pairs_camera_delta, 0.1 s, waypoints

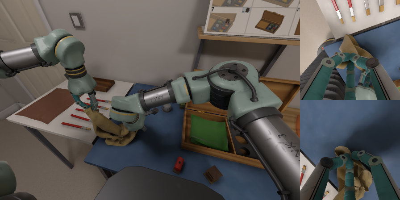R -53 118 574, 10 40 91, -20 91 -37, 0, tips 0 -6 147, 11 5 147, -6 2 147. L -246 27 505, 0 76 65, 9 -64 76, 0, tips 0 6 148, 6 -3 148, -10 -4 147. Base. Head 15 40. Camera 525, 0 -76 -65

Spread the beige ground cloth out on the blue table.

R: position x=+2 y=-21 z=-23 rotation rx=-0.5 ry=-0.2 rz=+0.1 grip=+12 thumb thumb_x=+0 thumb_y=+16 thumb_z=-10 index index_x=-24 index_y=-12 index_z=-15 middle middle_x=+22 middle_y=-12 middle_z=-16 | L: position x=+0 y=-13 z=-13 rotation rx=+0.6 ry=-0.3 rz=-0.3 grip=+17 thumb thumb_x=+0 thumb_y=-20 thumb_z=-12 index index_x=-23 index_y=+13 index_z=-17 middle middle_x=+23 middle_y=+13 middle_z=-16 | base forward=-1 left=+0 turn_left=+0.0 | head pan=-0.8 tilt=-0.1
